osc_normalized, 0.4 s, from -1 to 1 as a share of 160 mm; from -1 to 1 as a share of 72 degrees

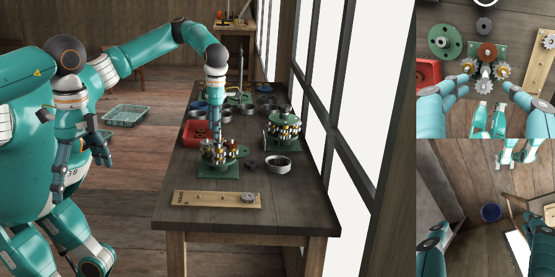R 387 -299 247, 1 1 -100, 0 100 1, 126, tips 0 -75 146, 12 74 147, -12 74 147. L 478 247 145, 0 0 -100, 33 -94 0, 59, tips 0 39 145, 12 -37 146, -12 -37 147. Base. Camera 841 -865 633, -30 86 -41, 94 33 1

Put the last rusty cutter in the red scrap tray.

[0.000, 0.000, 0.000, 0.000, 0.000, 0.000, -1.00, 0.000, 0.000, 0.000, 0.000, 0.000, 0.000, 0.000, 0.000, 0.000, 0.293, 0.081, -0.087, -0.002, 0.001, -0.139, 0.05, 0.000, 0.000, 0.000, 0.000, 0.000, 0.000, 0.000, 0.000, 0.000, 0.000, 0.000, 0.000]
